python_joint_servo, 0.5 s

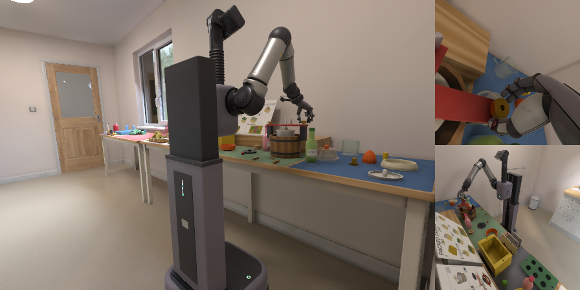R joints 158 14 11 113 -73 -38 92, 514 -191 946, -1 0 -100, 84 -55 -1, 37, tips 12 15 104, 20 64 105, 5 65 105, -8 34 56. Torso joints 676. Base. Camera -608 -688 998, 68 72 -15, 73 -69 -3
arm.servo_j([2.760, 0.237, 0.190, 1.966, -1.280, -0.660, 1.599])
arm.gripper.move(0.037)
arm.move_thumb(0.012, 0.015, 0.104)
arm.move_index(0.020, 0.064, 0.105)
arm.move_middle(0.005, 0.065, 0.105)
arm.move_ring(-0.008, 0.034, 0.056)
torso.move(0.676)
base.move(0.000, 0.000, 0.000)

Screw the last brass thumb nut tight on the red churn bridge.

arm.servo_j([2.598, 0.945, 0.505, 1.872, -1.107, -0.664, 0.016])
arm.move_ring(-0.008, 0.034, 0.055)
